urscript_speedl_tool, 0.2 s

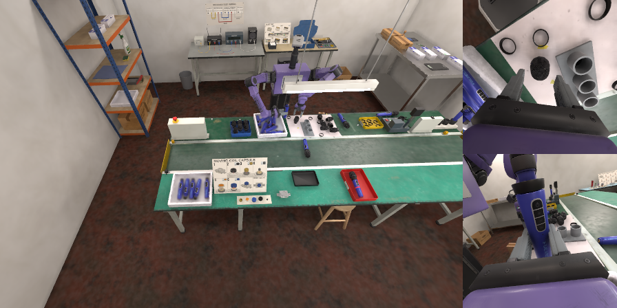R 509 1301 1599, 99 0 11, 11 0 -99, 36. L 651 1372 1639, 0 100 0, 81 0 -59, 60. Base. Camera 1481, -2 77 64, 100 2 0

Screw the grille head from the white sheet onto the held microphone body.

speedl(in_tool([0.000, 0.000, 0.000, 0.00, 0.00, 0.00]), a=5) # right
rq_move(254) # right
speedl(in_tool([-0.004, 0.000, 0.096, 0.00, 0.00, 0.00]), a=5) # left
rq_move(92) # left
set_base([0.000, 0.000, 0.00])
